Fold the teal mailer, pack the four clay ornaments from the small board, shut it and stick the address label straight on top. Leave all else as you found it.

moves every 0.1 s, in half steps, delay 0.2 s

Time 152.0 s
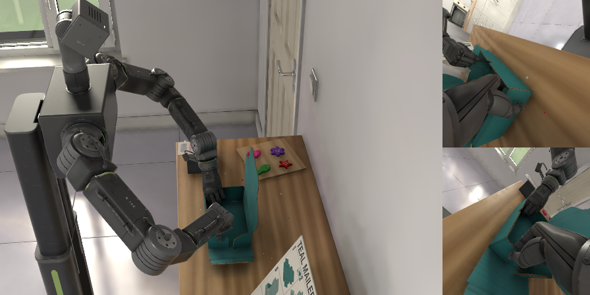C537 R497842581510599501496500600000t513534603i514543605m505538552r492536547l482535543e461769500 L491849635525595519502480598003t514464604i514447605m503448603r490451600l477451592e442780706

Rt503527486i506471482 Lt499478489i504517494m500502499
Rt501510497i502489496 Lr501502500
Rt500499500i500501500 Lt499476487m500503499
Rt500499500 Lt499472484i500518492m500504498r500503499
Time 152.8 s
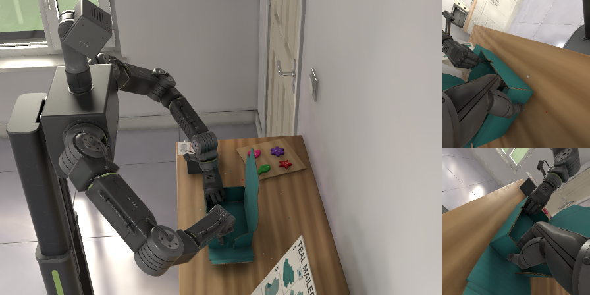C537 R498844581510599500496500600000t513531604i514545606m505538552r492536547l482535543e461769500 L492848634526595519502480598003t516464604i522448605m503449603r490452600l477451592e442780706

Rt500493500i498513496m500498506r500499505l500499503
Rt500497500i499507499m500498504r500499503l501498505
Ri500501501m500499503r500500502 Lt499468480i498521490
Rm500499503r500500502l500500503
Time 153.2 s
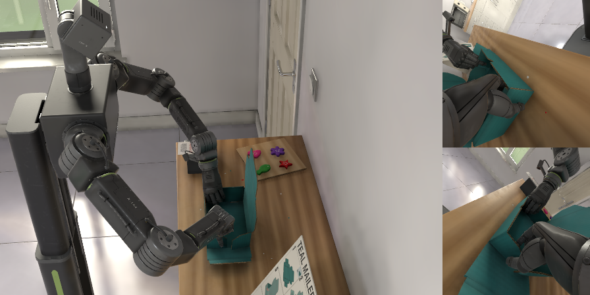C537 R497844581510599500496500600010t513524604i513557603m505536558r492534551l482534546e461769500 L491849635526595519502480598004t515464604i518447605m503449603r490451601l477451592e442780706

Ri500497501m500500502l500500501
Rm500500502l500500502
Rm500501501r500500502
Rm500501501
Rm500501501
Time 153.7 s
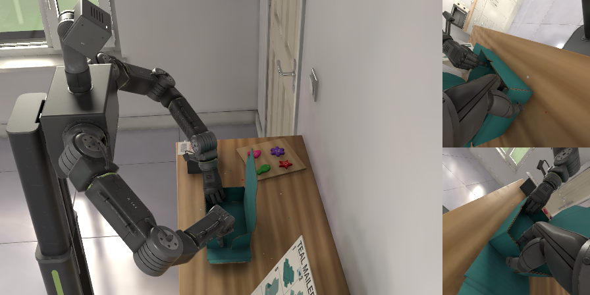C537 R497844581510599500496500600008t513524604i513555606m505536561r492534554l482533550e461769500 L492849634526595519503480598003t514464604i517447605m503449603r490451601l477451592e442780706

Rm500501501r500500501
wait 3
R494468502t500494501i500506500
R494440500501500498500
R501432498501498487500 Lt499468480i499522490
R511444495502496477500e494472479
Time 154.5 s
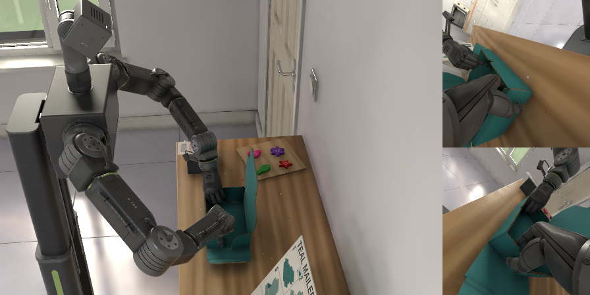C537 R497842581510599500496500600012t513522605i513557606m505537562r492534555l482533550e461768499 L492849634526595519503480598003t514464604i517447605m503449603r490451601l477451592e442780706

R517464493501494468500e493480483
R523478493502494464500 Li496520492
R523486493502494464500
R523488493503494466500
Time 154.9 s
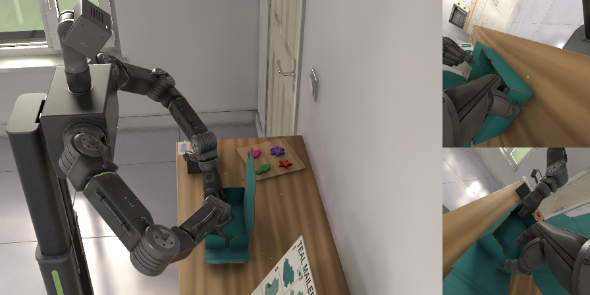C537 R500832580524597501494500600018t513518605i513561606m505537562r492534555l482533550e459764495 L492849634526595519502480598004t514464604i521448605m503449603r490451601l477451592e442780706

R515492496501496475500 Li498521490m501505498
hold
hold
Li495519492
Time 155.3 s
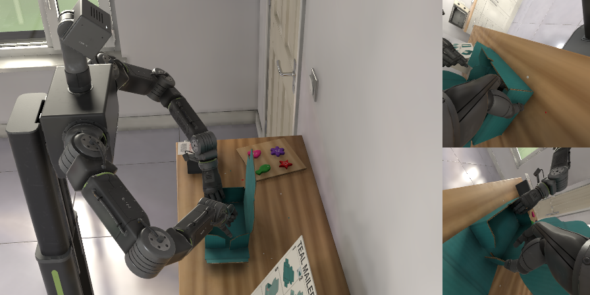C537 R504831579541591503491500600018t513518605i513561606m505537562r492534555l482533550e457764493 L492849634526595519502480598004t514464604i520448605m503449603r490451601l477451592e442780706

hold
R498504499500502500500
R499526496500508500500 Li498521490
R500550494501514502500
